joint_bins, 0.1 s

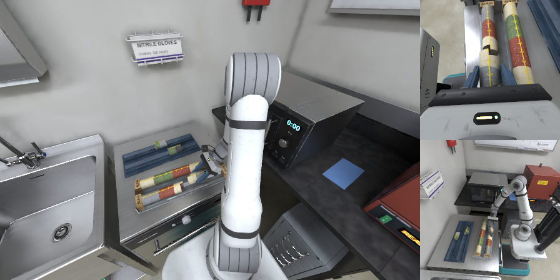R joints 31 22 136 -130 -59 -158, 382 -23 78, 7 73 -68, 100 -8 1, 47. Torso joints 486. Base. Camera -3 111 673, 65 -35 -67, -47 -88 0

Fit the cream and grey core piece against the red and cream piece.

123 132 131 136 133 123 86 128 128 128 128
